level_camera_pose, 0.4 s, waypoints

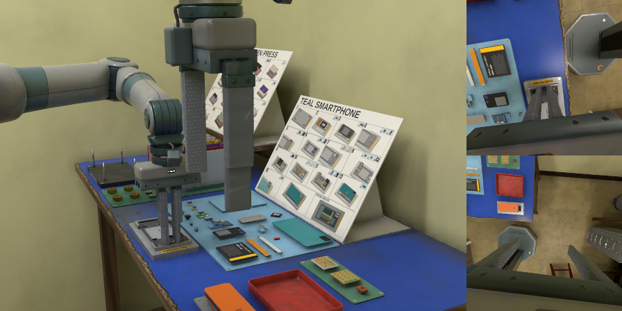R -23 167 548, 0 100 0, 35 0 -94, 128. L -141 451 1058, 0 100 0, -91 0 -42, 14. Base. Camera 1285, 0 25 97, 100 2 0
R494542387500600500535500406128 L465613514500600500409500458014 B500500500

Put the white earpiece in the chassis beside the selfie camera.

L465613514500600500409500458029
